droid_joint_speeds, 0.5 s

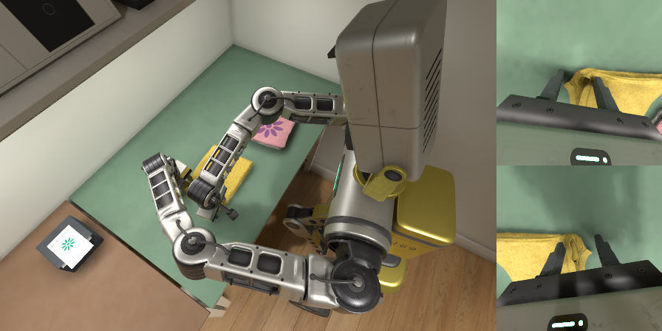R joints 94 -12 -110 68 -81 84 -102, 417 81 799, 0 -20 -98, 0 98 -20, 53. L joints 89 13 -104 55 -72 73 25, 558 56 800, -5 -20 -98, -24 -95 20, 53. Torso joints 319. Base. Camera 196 330 1595, 20 -47 -86, -93 -36 -2

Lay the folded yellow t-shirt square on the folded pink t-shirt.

[0.00, -0.05, -0.03, -0.06, 0.01, 0.08, -0.02, 0.61, -0.04, 0.02, 0.05, -0.01, 0.05, -0.02, -0.04, 0.61, 0.000, 0.000, 0.000, 0.000]
